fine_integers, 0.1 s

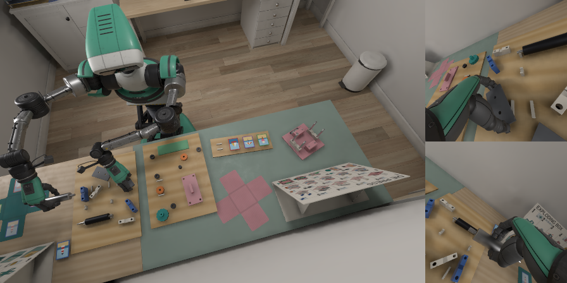R 694 -246 194, 4 1 -100, 98 21 4, 24, tips 15 27 124, 23 66 125, 6 66 125, -10 43 56, -22 42 51. L 586 -58 27, 1 -9 -100, -75 -66 5, 90, tips 15 5 124, 24 -100 125, 7 -100 126, -10 -40 62, -21 -40 55. Base. Camera 860 424 1021, -43 -2 -90, 3 100 -4
69413,-24638,19369,19560,24245,483,2397,1511,2701,12419,2350,6597,12523,624,6601,12515,-1033,4314,5602,-2208,4207,5080,58622,-5806,2685,27911,-12581,748,8953,1455,462,12443,2370,-9957,12521,654,-10025,12552,-984,-4001,6163,-2086,-3977,5550,0,0,0

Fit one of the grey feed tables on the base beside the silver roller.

69367,-24538,19558,19613,24202,485,938,1769,5381,11432,2180,5242,12103,530,5249,11987,-1067,4263,5581,-2169,4207,5069,58588,-5805,2556,27914,-12573,734,6758,1575,-1584,12613,2288,-8890,12696,650,-9150,12619,-984,-4001,5871,-2017,-4022,5437,4,-6,-4
